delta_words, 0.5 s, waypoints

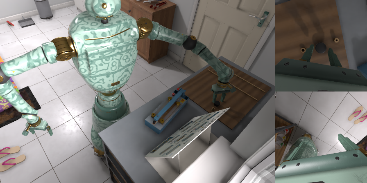R -593 1116 640, 0 100 0, -100 0 8, 110. L 570 950 811, 5 97 -25, -98 0 -19, 49. Base. Camera 1798, 2 73 68, 100 -3 0

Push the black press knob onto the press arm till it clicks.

R right 0 L down 21 tipaway 0
